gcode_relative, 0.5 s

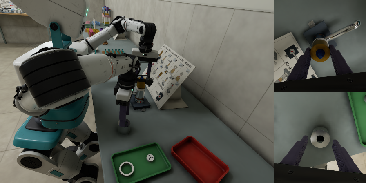R 342 -156 76, 0 0 -100, -20 -98 0, 66. L 428 61 153, 0 0 -100, -99 12 0, 48. Base. Camera 329 -649 530, 10 84 -53, 99 -6 9

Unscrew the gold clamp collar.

T2 G91 G1 X0.3 Y0.0 Z0.2 A0.2 B-0.1 C63.8 S37.9
